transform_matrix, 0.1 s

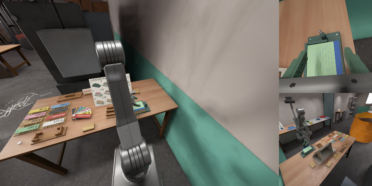R 516 -49 156, 32 -66 -68, -95 -24 -21, 72. Base. Camera -84 -8 763, 76 -7 -64, -10 -100 0
matrix: 0.026 -0.948 0.316 0.516 -0.715 -0.239 -0.657 -0.049 0.698 -0.209 -0.685 0.156; gripper: 0.072
base: 0.000 0.000 0.000

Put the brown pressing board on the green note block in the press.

matrix: 0.027 -0.948 0.316 0.515 -0.715 -0.239 -0.656 -0.051 0.698 -0.208 -0.685 0.156
base: 0.005 0.009 0.007
